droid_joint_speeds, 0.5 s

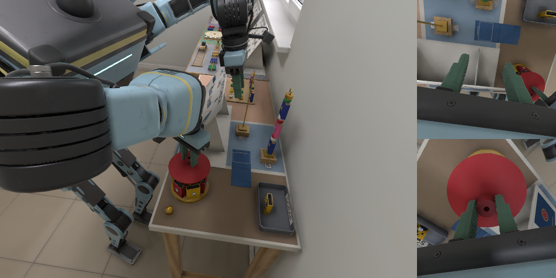R joints 136 12 -114 114 -80 65 25, 387 -13 144, 1 1 -100, -95 33 0, 27. L joints 151 42 -108 119 101 -82 81, 463 181 296, 23 4 -97, 14 -99 -1, 51. Torso joints 400. Base. Camera 571 -389 614, -24 69 -68, 93 37 5

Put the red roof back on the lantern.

[-0.08, -0.02, -0.06, -0.02, -0.09, -0.05, 0.04, 1.00, 0.00, 0.00, 0.00, 0.00, 0.00, 0.00, 0.00, 0.53, 0.000, 0.000, 0.000, 0.000]
